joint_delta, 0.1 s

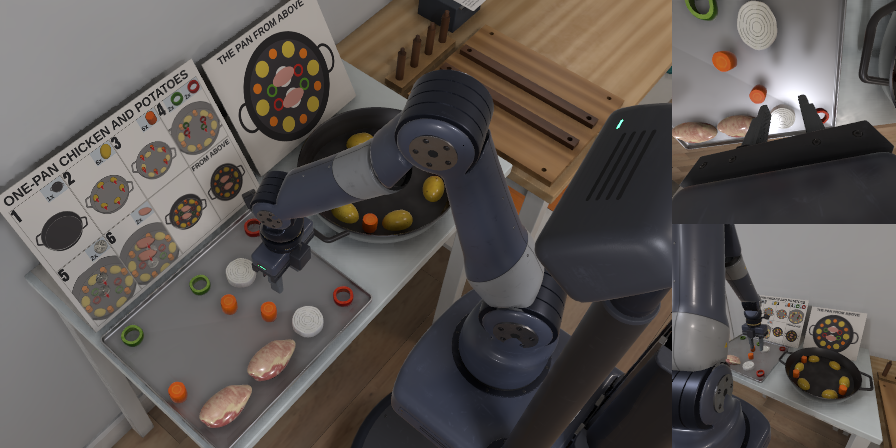R joints -22 31 103 0 46 14, 418 141 950, 0 0 -100, 13 -99 1, 42. Torso joints 548. Base. Camera -67 578 2072, 36 -43 -83, -75 -66 1

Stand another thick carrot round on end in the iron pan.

R450535472506492546500 B500500500
